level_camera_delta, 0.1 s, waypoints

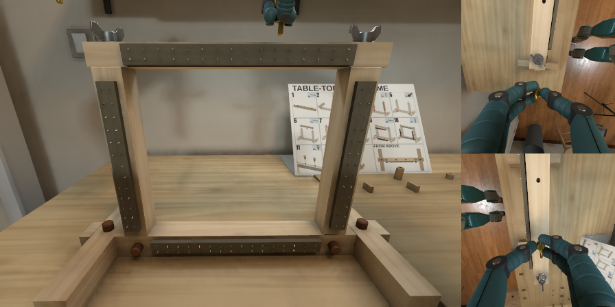R 59 -85 268, 0 100 5, -3 -4 100, 2, tips 0 -10 146, 12 9 146, -12 11 147. L -190 -116 265, 0 100 2, 6 2 -100, 2, tips 0 11 145, 12 -8 146, -12 -9 146. Base. Head 0 18. Camera 259, 0 32 95, 100 0 0

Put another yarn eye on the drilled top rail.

R500506502498502499498t500508496i500497499m500493498 L500500500501501500498t500493497i500505498m500507497 B500500500 E503500
